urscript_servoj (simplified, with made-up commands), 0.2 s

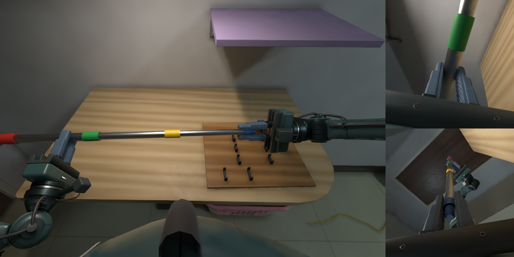R joints 93 58 -132 95 24 62 161, 429 -155 177, 2 100 -1, -44 0 -90, 17. L joints 44 77 -98 130 -67 -76 34, 428 303 179, 99 1 17, 17 0 -99, 21. Torso joints 416. Base. Head -3 46. Camera 110 -4 525, 70 -4 -72, -5 -100 0
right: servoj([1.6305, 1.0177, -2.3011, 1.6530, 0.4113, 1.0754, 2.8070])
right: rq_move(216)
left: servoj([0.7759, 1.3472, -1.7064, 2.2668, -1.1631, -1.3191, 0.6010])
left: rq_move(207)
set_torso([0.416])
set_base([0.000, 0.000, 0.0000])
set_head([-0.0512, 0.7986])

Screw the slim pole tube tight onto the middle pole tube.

right: servoj([1.6313, 1.0171, -2.3026, 1.6529, 0.4125, 1.0759, 2.8149])
right: rq_move(162)
left: servoj([0.7745, 1.3446, -1.7071, 2.2628, -1.1728, -1.3233, 0.6004])
left: rq_move(254)
